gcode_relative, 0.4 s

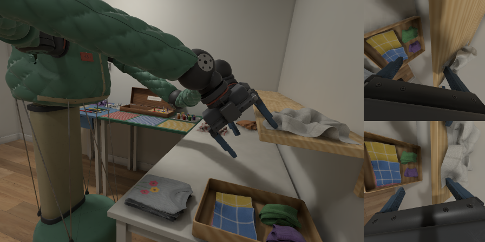R 961 -380 1070, 68 22 -70, 68 18 71, 105. L 958 -226 1071, 61 -37 -70, 62 -33 71, 105. Base. Camera 931 -849 1213, -29 92 -25, 94 32 8

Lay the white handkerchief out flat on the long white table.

T1 G91 G1 X-17.0 Y-0.8 Z-0.3 A-0.5 B0.4 C-1.3 S104.3
T2 G91 G1 X-13.0 Y7.6 Z0.0 A0.2 B0.0 C3.6 S104.3
